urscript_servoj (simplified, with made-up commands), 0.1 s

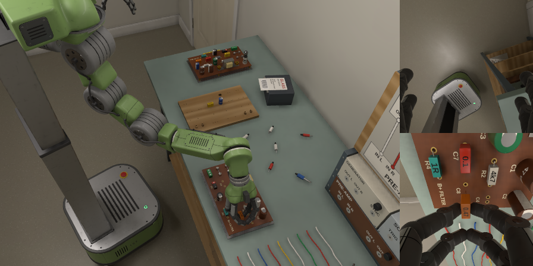R joints 62 5 41 59 18 -107 -14, 272 -702 73, -11 -37 -92, 96 -28 0, 6, tips 18 -11 147, 18 11 147, -18 6 145, -18 -6 145. L joints 35 -12 96 25 125 141 -126, 441 446 191, 0 0 -100, 80 -60 0, 126, tips 18 74 147, 18 -74 147, -18 -74 147, -18 74 147. Torso joints 793. Base. Camera -131 -1034 1124, 37 52 -77, 81 -58 -1
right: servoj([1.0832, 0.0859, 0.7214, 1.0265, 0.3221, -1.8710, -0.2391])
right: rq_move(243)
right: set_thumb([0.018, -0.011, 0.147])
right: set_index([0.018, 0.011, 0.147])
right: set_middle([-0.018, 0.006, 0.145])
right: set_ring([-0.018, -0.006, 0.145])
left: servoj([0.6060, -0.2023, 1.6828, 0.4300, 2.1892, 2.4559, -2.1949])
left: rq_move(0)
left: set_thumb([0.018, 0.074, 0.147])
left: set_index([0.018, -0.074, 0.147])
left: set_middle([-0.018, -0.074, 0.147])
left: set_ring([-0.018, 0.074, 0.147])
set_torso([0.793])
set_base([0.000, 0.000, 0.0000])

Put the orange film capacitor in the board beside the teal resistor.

right: servoj([1.0824, 0.0847, 0.7057, 1.0246, 0.3061, -1.8406, -0.2492])
right: rq_move(255)
right: set_thumb([0.018, -0.001, 0.143])
right: set_index([0.018, -0.004, 0.141])
right: set_middle([-0.018, -0.004, 0.141])
right: set_ring([-0.018, 0.004, 0.141])
set_base([0.000, 0.000, 0.0002])
